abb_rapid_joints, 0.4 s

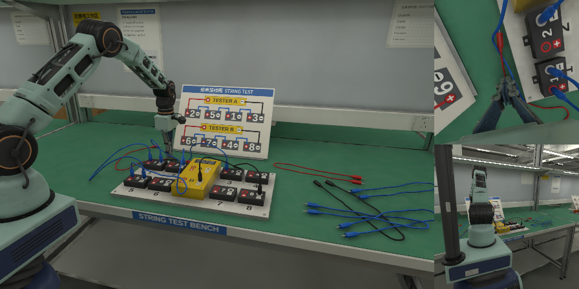R joints 11 48 10 81 -10 52 -92, 614 -49 874, 1 -1 -100, -100 -8 -1, 0. Torso joints 351. Base. Camera -314 -651 1357, 86 36 -37, 38 -92 -1
MoveAbsJ [11.0,47.9,10.0,80.9,-9.9,51.7,-92.5], vmax, fine, tool0;
g_MoveTo 0.0;
Set_torso [351.0];
Set_base [0.0,0.0,0.0];

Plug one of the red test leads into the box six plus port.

MoveAbsJ [11.1,47.3,10.1,81.3,-9.9,51.9,-92.5], vmax, fine, tool0;
g_MoveTo 17.0;
Set_base [0.0,-0.2,0.0];
